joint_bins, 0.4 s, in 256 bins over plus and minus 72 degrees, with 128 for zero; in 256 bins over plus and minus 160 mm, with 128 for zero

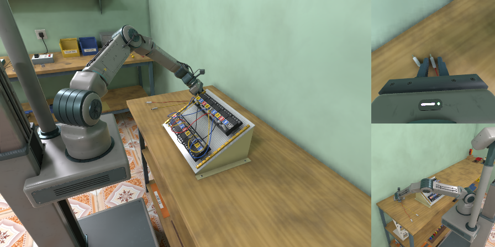R joints -55 65 -35 75 -23 33 94, 699 273 16, 59 -39 -71, -55 -84 0, 23. Torso joints 484. Base. Camera 124 -675 564, 35 76 -55, 91 -41 1

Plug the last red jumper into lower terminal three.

128 128 128 128 128 128 128 0 128 128 128 128
